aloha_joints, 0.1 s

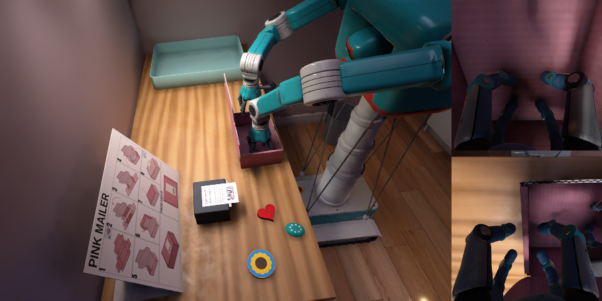R joints 58 23 -61 82 59 -92 17, 465 -89 86, 1 -1 -100, 69 72 0, 47, tips 0 -30 123, 30 0 123, 0 30 123, -30 0 123. L joints 88 15 -120 72 -75 44 -65, 452 67 13, 0 0 -100, -68 -73 1, 48, tips 0 34 121, 27 0 121, 0 -28 121, -27 0 121. Torso joints 492. Base. Camera 605 751 795, -2 -66 -75, -99 9 -6
[1.530, 0.263, -2.101, 1.253, -1.312, 0.767, -1.131, 0.38, 0.000, 0.034, 0.121, 0.027, 0.000, 0.121, 0.000, -0.028, 0.121, -0.027, 0.000, 0.121, 1.005, 0.397, -1.058, 1.423, 1.031, -1.598, 0.289, 0.37, 0.000, -0.030, 0.123, 0.030, 0.000, 0.123, 0.000, 0.030, 0.123, -0.030, 0.000, 0.123, 0.492, 0.000, 0.000, 0.000]

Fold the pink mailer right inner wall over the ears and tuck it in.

[1.513, 0.248, -2.113, 1.228, -1.320, 0.766, -1.130, 0.45, 0.000, 0.035, 0.122, 0.035, 0.000, 0.123, 0.000, -0.034, 0.122, -0.035, 0.000, 0.123, 1.036, 0.347, -1.054, 1.385, 1.036, -1.615, 0.302, 0.36, 0.000, -0.030, 0.123, 0.031, 0.000, 0.123, 0.000, 0.031, 0.123, -0.031, 0.000, 0.123, 0.492, 0.000, 0.000, 0.000]
